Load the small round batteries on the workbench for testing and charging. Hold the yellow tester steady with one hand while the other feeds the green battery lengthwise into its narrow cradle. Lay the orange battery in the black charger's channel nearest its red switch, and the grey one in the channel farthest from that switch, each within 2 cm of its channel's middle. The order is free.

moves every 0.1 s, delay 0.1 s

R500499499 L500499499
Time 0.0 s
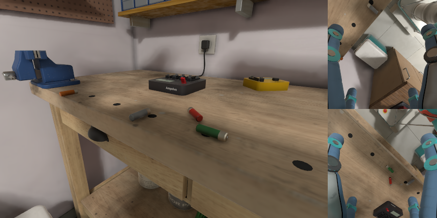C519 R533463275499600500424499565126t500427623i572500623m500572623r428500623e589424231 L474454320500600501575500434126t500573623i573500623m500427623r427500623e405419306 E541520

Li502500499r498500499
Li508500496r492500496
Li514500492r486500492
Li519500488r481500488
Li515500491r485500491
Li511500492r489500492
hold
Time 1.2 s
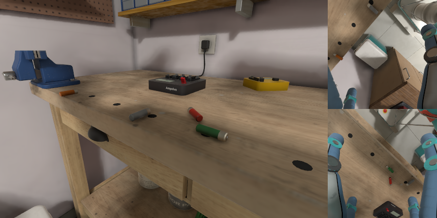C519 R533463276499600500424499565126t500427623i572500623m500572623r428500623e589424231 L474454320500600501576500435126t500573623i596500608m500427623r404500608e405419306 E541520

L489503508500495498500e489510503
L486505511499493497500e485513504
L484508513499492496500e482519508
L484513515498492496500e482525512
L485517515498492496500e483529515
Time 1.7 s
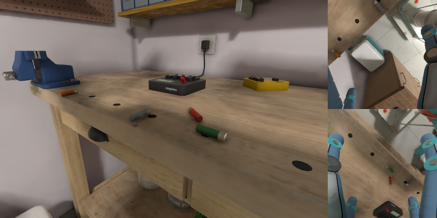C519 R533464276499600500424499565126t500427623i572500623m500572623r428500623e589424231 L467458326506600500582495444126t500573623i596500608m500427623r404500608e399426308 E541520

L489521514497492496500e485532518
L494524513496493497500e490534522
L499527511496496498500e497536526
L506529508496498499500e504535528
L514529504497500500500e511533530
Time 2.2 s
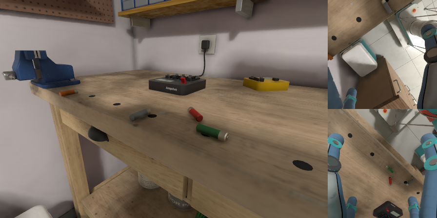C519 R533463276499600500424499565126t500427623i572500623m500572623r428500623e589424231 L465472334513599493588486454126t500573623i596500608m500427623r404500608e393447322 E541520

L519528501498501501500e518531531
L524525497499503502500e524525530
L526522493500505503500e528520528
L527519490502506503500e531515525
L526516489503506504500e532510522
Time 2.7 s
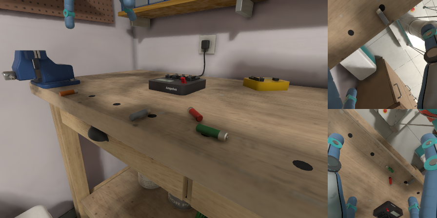C519 R533463276499600500424499565126t500427623i572500623m500572623r428500623e589423231 L477486332508599491585489449126t500573623i596500608m500427623r404500608e406460338 E541520

L524512489504506504500e531504518
L520509489505506503500e528500513
L516507490504505503500e524499510
L512505492503504502500e520499507
L508503494503503501500
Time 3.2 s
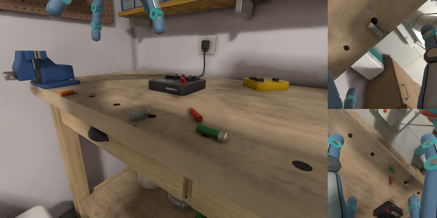C519 R533464276499600500424499565126t500427623i572500623m500572623r428500623e589423231 L488492327501600498580499441126t500573623i596500608m500427623r404500608e421461345 E541520

L504501496
L501499498501501500500
hold
hold
hold
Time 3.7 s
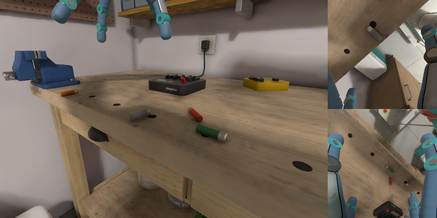C519 R533464276499600500424499565126t500427623i572500623m500572623r428500623e589424231 L489492327500600500579500439126t500573623i596500608m500427623r404500608e423461346 E541520

hold
L499498499
L499497499
hold
hold
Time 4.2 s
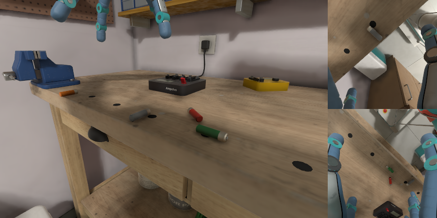C519 R533464276499600500424499565126t500427623i572500623m500572623r428500623e589424231 L489492326500600500579500439126t500573623i596500608m500427623r404500608e423461346 E541520

Lt500499500m500501500
Lt500491500m500509500
L500500499t500488500m500512500
L500501499t500489500m500511500
L499502499t500492500m500511500
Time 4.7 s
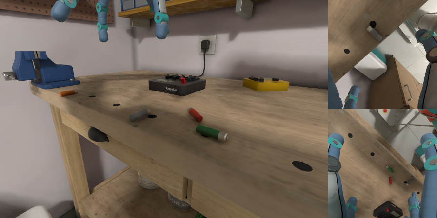C519 R533464276499600500424499565126t500427623i572500623m500572623r428500623e589424231 L489492326500600500579500439110t500561623i596500608m500438623r404500608e423461346 E541520

L499503499t500494500m500511500
L499504499t500495500m500511500
L499506499t500495500m500511500
L499507500t500494500m500511500
L500508500t500493500m500511500
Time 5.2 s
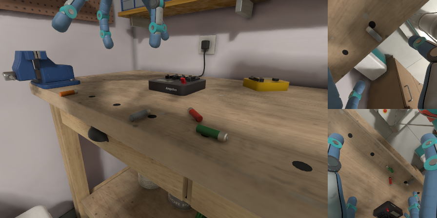C519 R533464276499600500424499565126t500427623i572500623m500572623r428500623e589424231 L489496326500600500579500439085t500553624i596500608m500454624r404500608e422462346 E541520

L500508499t500492500m500512500
L500509499t500492500m500512500
L499511499t500492500m500512500
L499512499t500491500m500513500
L499512499t500488500m500513500
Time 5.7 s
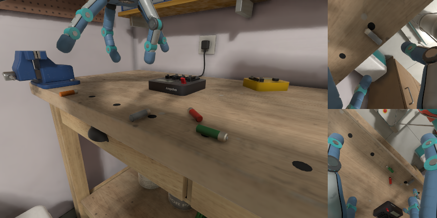C519 R533464276499600500424499565126t500427623i572500623m500572623r428500623e589424231 L489502326500600500579500439057t500540624i596500608m500470624r404500608e421465346 E541520

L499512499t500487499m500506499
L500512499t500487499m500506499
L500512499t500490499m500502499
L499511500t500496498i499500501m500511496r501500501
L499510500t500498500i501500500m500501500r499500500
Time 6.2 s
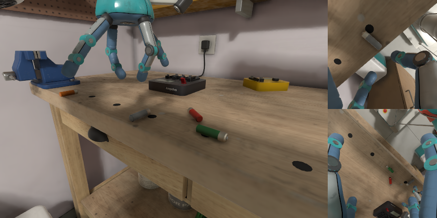C519 R533464276499600500424499565126t500427623i572500623m500572623r428500623e589424231 L489509326500600500579500439030t500524622i596500608m500480622r404500608e420468346 E541520

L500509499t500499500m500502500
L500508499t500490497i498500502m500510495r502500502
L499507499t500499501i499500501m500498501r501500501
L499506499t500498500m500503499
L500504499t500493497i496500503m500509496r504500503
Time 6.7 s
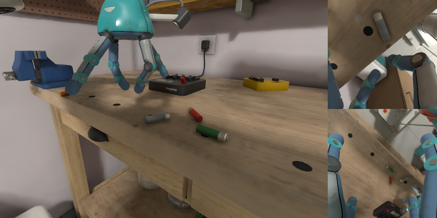C519 R533464276499600500424499565126t500427623i572500623m500572623r428500623e589424231 L489514326500600500579500439022t500520622i596500609m500485621r404500609e420470346 E541520

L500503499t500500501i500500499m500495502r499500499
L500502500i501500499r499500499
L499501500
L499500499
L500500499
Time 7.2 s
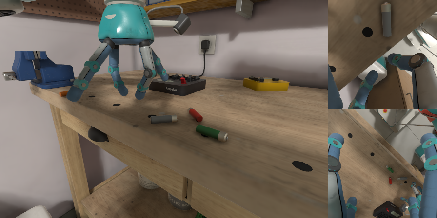C519 R533464276499600500424499565126t500427623i572500623m500572623r428500623e589424231 L489515326500600500579500439026t500520623i596500608m500481623r404500609e420471346 E541520

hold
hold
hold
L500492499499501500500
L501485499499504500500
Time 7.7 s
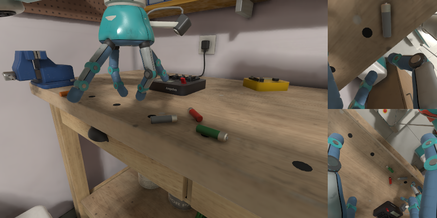C519 R533464276499600500424499565126t500427623i572500623m500572623r428500623e589424231 L489515326500600500579500439027t500520623i596500608m500480623r404500609e420471346 E541520

L505482498500514500500
L509483497500524500500e513496504
L512489496500530500500e516500506
L512496496500532499500e516504505
L511505496500531499500
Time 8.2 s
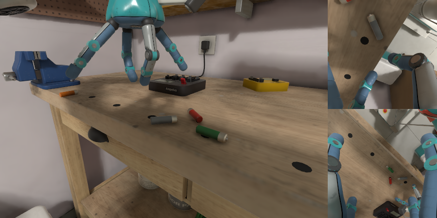C519 R533464276499600500424499565126t500427623i572500623m500572623r428500623e589424231 L494509325500600499546500411027t500520623i596500608m500480623r404500609e427471348 E541520

L510511496500528500500
L507515496500519500500
L503514498500509500500
L500508499
hold
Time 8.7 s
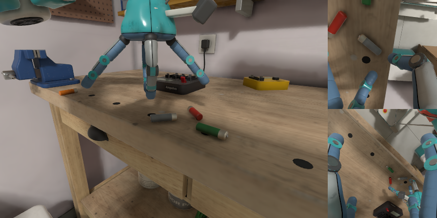C520 R530462269499600500424499565126t500427623i572500623m500572623r428500623e586423225 L494514317499600499518500402027t500520623i596500608m500480623r404500609e428474343 E541520

L499499499500500499500
hold
L499499499500500500500
L500499500
L503504502500499500500
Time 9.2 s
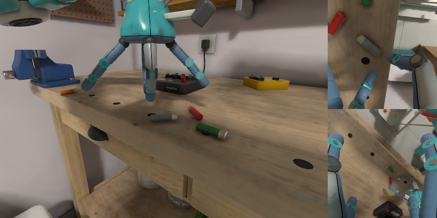C520 R530462269499600500424499565126t500427623i572500623m500572623r428500623e586423225 L494514317500600499518499402027t500520623i596500608m500480623r404500609e428474342 E541520

L505510503
L506516504500498500500
L506519505501498500500
L504518503
L501514500
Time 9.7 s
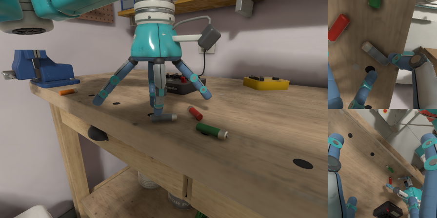C520 R530462269499600500424499565126t500427623i572500623m500572623r428500623e586423225 L497523320500600500521500402027t500520623i596500608m500480623r404500609e429479343 E541520

L500510499500500500500
L500506499
hold
L499500499
hold
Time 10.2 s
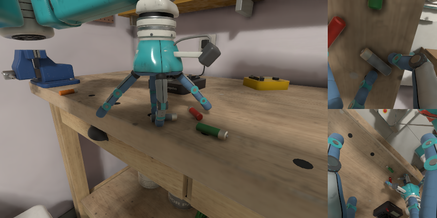C520 R530462269499600500424499565126t500427623i572500623m500572623r428500623e586423225 L497526320500600500521500402027t500520623i596500608m500480623r404500609e429481343 E541520

hold
Lt500495500m500504500
hold
Lt500495500m500504500
Lt500495500m500505500
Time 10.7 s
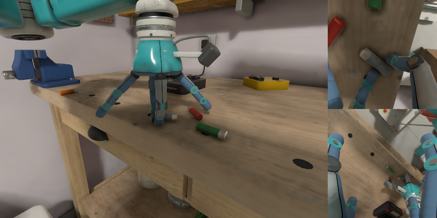C520 R530462269499600500424499565126t500427623i572500623m500572623r428500623e586423225 L497526320500600500521500402019t500516623i596500608m500483623r404500609e429481343 E541520

Lt500495500
Lm500504500
Lt500498499m500502499
Lt500495497i497500503m500507496r503500502
Lt500494497i495500504m500508496r505500504
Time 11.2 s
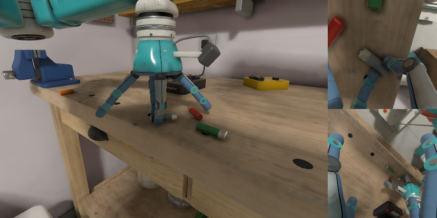C520 R530462269499600500424499565126t500427623i572500623m500572623r428500623e586423225 L497526320500600500521500402011t500511623i596500609m500487622r405500609e429481343 E541520

L500499500i495500504r505500504
Li495500504r505500504
Lt500496498i495500504r505500504
Li495500504r506500504
L499497500i494500504r506500504
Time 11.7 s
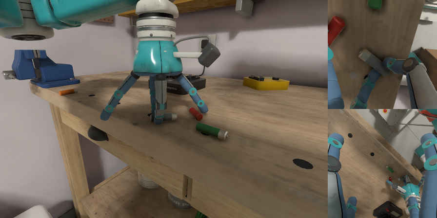C520 R530462269499600500424499565126t500427623i572500623m500572623r428500623e586423225 L497526320500600500521500402010t500510623i589500614m500487622r411500614e429481343 E541520

L499493500r506500504
L500484499r506500503
L500474499i496500502r505500503
L500466503500499500500
L501461509500498500500i496500502r502500501
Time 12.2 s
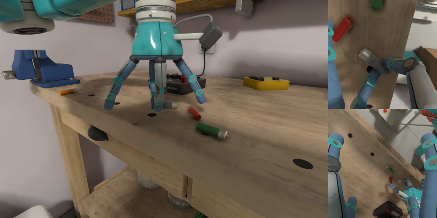C520 R530462269499600500424499565126t500427623i572500623m500572623r428500623e586423225 L497516320500600500522500402010t500511623i582500618m500487622r420500620e430476343 E541520

L502466521501495500500
L504479537501491500500e495486499
L505491548501489499500e494484498
L505497553501488499500e496489499
L505499553501487499500
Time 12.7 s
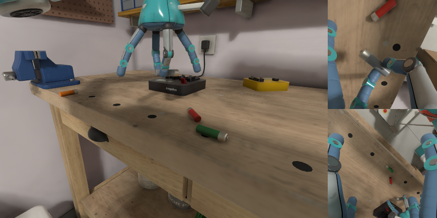C519 R533464275499600500424499565126t500427623i572500623m500572623r428500623e589424231 L502508347501600501537500407010t500511623i580500620m500487622r421500620e431470349 E541520

L505499554502487499500
L505499554502488499500
L505499553502488499500
L505499552502487499500
L505499553502487498500
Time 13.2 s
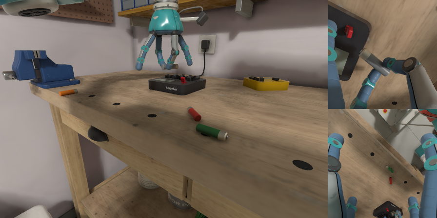C519 R533463276499600500424499565126t500427623i572500623m500572623r428500623e589423231 L505508376502600503558501418010t500511623i580500620m500487622r421500620e438470350 E541520

L505499554502487498500
L506499554502488498500
L506501550501488499500
L505505544501489499500
L503509531502493499500
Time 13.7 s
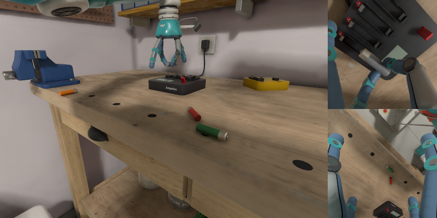C519 R533463276499600500424499565126t500427623i572500623m500572623r428500623e589423231 L508509403504600504575500433010t500511623i580500620m500487622r421500620e456470350 E541520

L501511516502497499500
L500508505501499500500
L500504501
hold
L500498499
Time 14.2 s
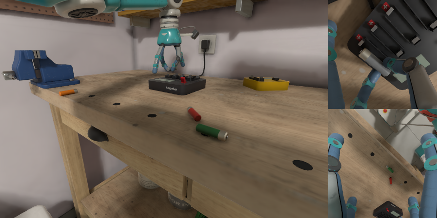C519 R533463276499600500424499565126t500427623i572500623m500572623r428500623e589423231 L508513407504600505576500436010t500511623i580500620m500487622r421500620e460471349 E541520

hold
hold
L498502499500499500500
L497505499500498500500
L498506499
L499505500500499499500
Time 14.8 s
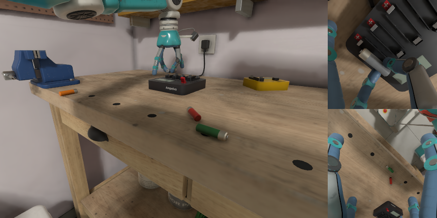C519 R533463276499600500424499565126t500427623i572500623m500572623r428500623e589423231 L507515407504600505578500437010t500511623i580500620m500487622r421500620e459472349 E541520

L500504500
L500503501
L501501501
L502501502
L501502501
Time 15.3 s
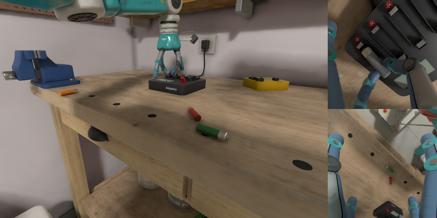C519 R533463276499600500424499565126t500427623i572500623m500572623r428500623e589423231 L508517408505600505578500437010t500511623i580500620m500488622r421500620e461473349 E541520

L500502500
L499501500
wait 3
Lt500498499m500503499
Lt500501500m500501500
Lt500502500m500498500
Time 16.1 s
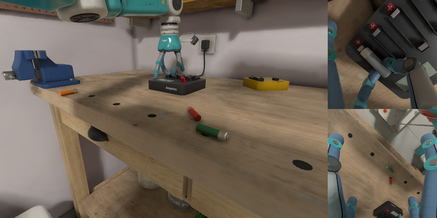C519 R533463276499600500424499565126t500427623i572500623m500572623r428500623e589423231 L508518409505600505578500437011t500511623i580500620m500487622r421500620e461473349 E541520

Lt500502500m500497500
Lm500498500
Lm500499500
L500496499t500502500i506500497r494500496
L500492500t500503500i510500494m500499500r490500494
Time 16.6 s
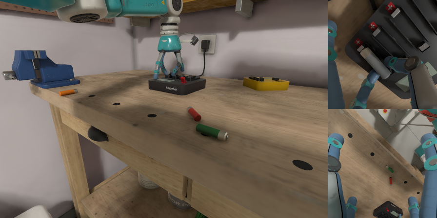C519 R533463276499600500424499565126t500427623i572500623m500572623r428500623e589423231 L508518409504600505578500437015t500513623i581500619m500485622r420500620e461473349 E541520

L499490500i511500493r489500493
L499490500i509500493m500499501r492500495
L499491500i507500494r493500495
Li505500496r494500496
Li504500497r495500496
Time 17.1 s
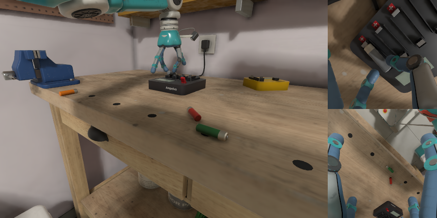C519 R533463276499600500424499565126t500427623i572500623m500572623r428500623e589423231 L508514409505600505578500437019t500516623i594500610m500484623r407500611e462471349 E541520

hold
Lr499500499
Lt500496501m500505500
hold
Lt500495500m500506500
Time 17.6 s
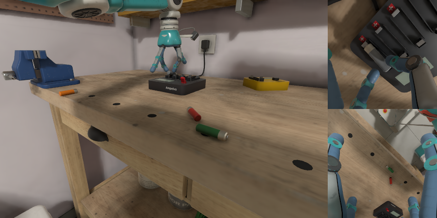C519 R533463276499600500424499565126t500427623i572500623m500572623r428500623e589423231 L508514409505600505578500437014t500514624i596500608m500487624r406500610e462471349 E541520

Lt500494500m500506500
Lt500494500m500506500
Lt500495500m500506500
Lt500494499m500506499
Lt500494496i499500501m500510494r499500499
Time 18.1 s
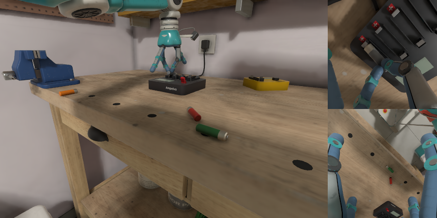C519 R533463276499600500424499565126t500427623i572500623m500572623r428500623e589423231 L508514409505600505578500437000t500506624i596500609m500493624r405500610e462471349 E541520

L499500499i498500502r501500500
L499502499t500493496i496500503m500511494r502500502
L499504499t500493497i496500503m500510495
L500505500r501500500
L500506500i496500503
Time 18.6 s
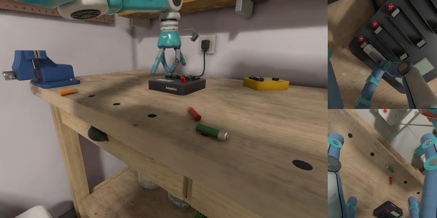C519 R533463275499600500424499565126t500427623i572500623m500572623r428500623e589423231 L508515409505600505578500437000t500504623i592500612m500495623r409500613e462471349 E541520

L499508500i496500503
L499507500i497500502r502500502
Li499500501r502500502
Lr502500501
Li501500499r500500499
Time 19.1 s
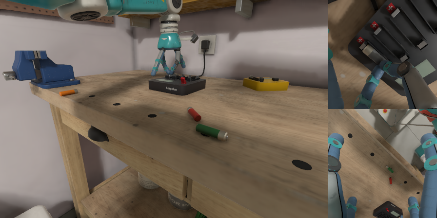C519 R533463276499600500424499565126t500427623i572500623m500572623r428500623e589424231 L508516409505600506578500437000t500504623i589500614m500495623r411500614e462472349 E541520

Lr499500499
L499502500500500501500t500496498i501500499m500508496r498500499
L499496500t500504499i504500497m500499498r497500498
L495486498t500513500i506500495m500489499r495500496
L488475494500501500500t500515501i506500495m500485500r495500496
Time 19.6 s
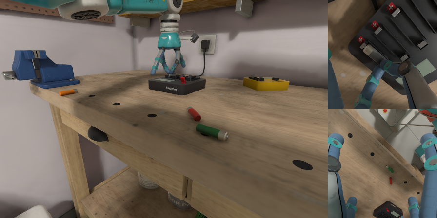C519 R533463276499600500424499565126t500427623i572500623m500572623r428500623e589423231 L508514409504600505578500437002t500508622i592500612m500494622r408500612e461471349 E541520

L477475489t500512501
L464485483499502500500
L455494479498502501500r499500499
L452497477499502501500
L453498477499502501500
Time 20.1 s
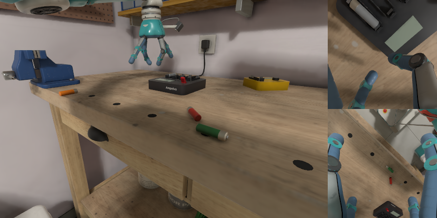C519 R533463276499600500424499565126t500427623i572500623m500572623r428500623e589423231 L489508400503600505576501435027t500520623i596500609m500480623r404500609e435469349 E541520

L453499477499503501500
L453499478498503501500
L453498478
L453498477499502500500
L453499477499503500500
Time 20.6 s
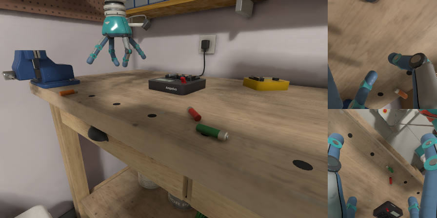C519 R533463276499600500424499565126t500427623i572500623m500572623r428500623e589423231 L464508388502600503573501432027t500520623i596500609m500480623r404500608e408463340 E541520

L453499478498503501500
L453498478498502501500
L453498478499502501500
L453498478499502501500
L458503480499502500500
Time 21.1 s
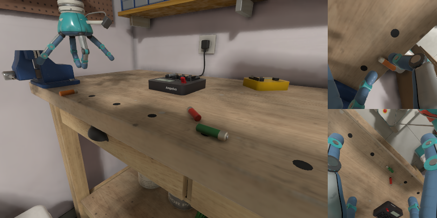C519 R533463275499600500424499565126t500427623i572500623m500572623r428500623e589423231 L438507376500600501570501428027t500520623i596500609m500480623r404500608e391448321 E541520

L466511484499502500500
L478515489
L489514495
L496510498499500500500
hold
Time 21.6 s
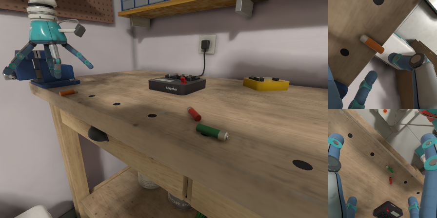C519 R533463276499600500424499565126t500427623i572500623m500572623r428500623e589423231 L428514371501600500568500427027t500520623i596500609m500480623r404500608e389442314 E541520

L500500500
hold
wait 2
L501505502500497501500
L503511504500494501500
L504518505500492500500
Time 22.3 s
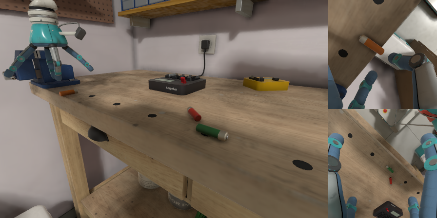C519 R533463275499600500424499565126t500427623i572500623m500572623r428500623e589423231 L429516372500600500570500429027t500520623i596500609m500480623r404500608e389444316 E541520

L503521505501491500500
L502519503501494500500
L501514501500498500500
L499510500
L499506499
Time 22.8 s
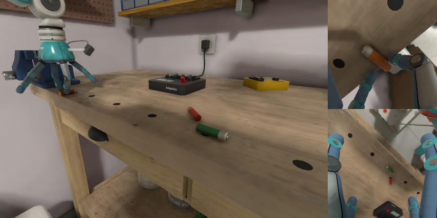C519 R533463276499600500424499565126t500427623i572500623m500572623r428500623e589423231 L430526374500600500577500436027t500520623i596500609m500480623r404500608e390448320 E541520

L500502499
hold
hold
L500500499t500495500m500504500
L500498499
Lm500505500
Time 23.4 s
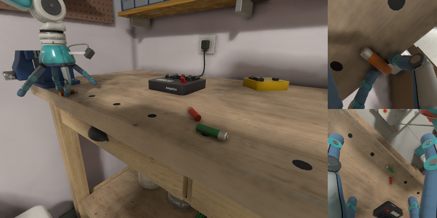C519 R533463276499600500424499565126t500427623i572500623m500572623r428500623e589424231 L430527374500600500577500436022t500517623i596500609m500482623r404500608e390448320 E541520

Lt500495500m500505500
Lt500495500m500505500
Lm500505500
Lt500497499i499500501m500505498r501500501
Lt500495497i497500503m500509496r505500504
